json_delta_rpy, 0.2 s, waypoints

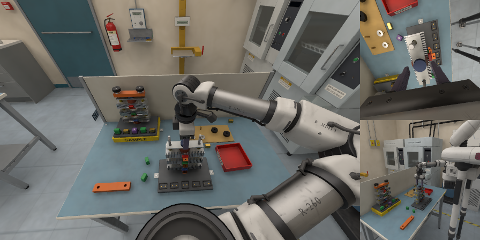R 575 18 230, 0 0 -100, -99 -15 0, 54. Base. Camera 252 8 646, 72 7 -69, 9 -100 0

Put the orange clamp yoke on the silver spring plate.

{"arm": {"position": {"x": -3.9, "y": 9.8, "z": 46.0}, "rotation": {"roll": -0.5, "pitch": 0.0, "yaw": 5.5}}, "base": {"forward": -0.1, "left": 0.2, "turn_left": 0.0}}
